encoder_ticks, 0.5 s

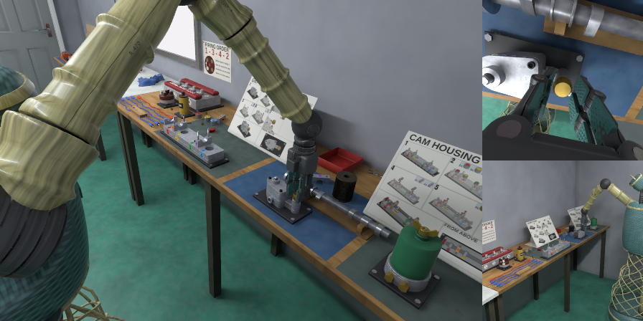R joints 133 -17 -14 101 35 -39 159, 763 -207 87, 0 -1 -100, -9 -100 1, 32. Torso joints 653. Base. Camera 111 -675 641, 57 65 -49, 76 -65 2
3567,1857,1889,3197,2444,1599,3860,32,653,0,0,2048

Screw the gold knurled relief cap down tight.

3572,1855,1888,3197,2443,1591,3862,32,653,0,0,2048
